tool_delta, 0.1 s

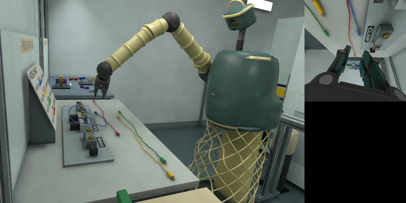R -301 293 1288, -24 71 66, -97 -18 -16, 36. Camera 448, 2 24 97, 100 -10 0

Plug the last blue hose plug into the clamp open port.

R494502529496488485500
